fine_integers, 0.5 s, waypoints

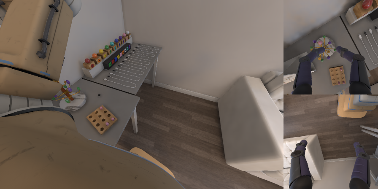R 339 -375 302, 0 0 -100, 0 100 0, 126, tips 0 -74 146, 0 74 147. L 224 694 285, 11 34 -93, 95 -30 0, 30, tips 0 23 146, 0 -23 146. Base. Head 32 50. Camera 87 41 587, 54 34 -77, 53 -85 0
33946,-37526,30217,-3,-31397,-1,12610,0,-7439,14612,0,7365,14673,22433,69383,28547,-23363,-17052,-4320,2999,0,2344,14584,0,-2316,14596,0,0,0,5591,8727

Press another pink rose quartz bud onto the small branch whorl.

33960,-37594,30187,-4,-31395,-2,12610,0,-7436,14613,0,7360,14675,23377,51292,20313,-27458,-14901,-529,3080,0,2405,14585,0,-2326,14591,9,19,0,5572,8732
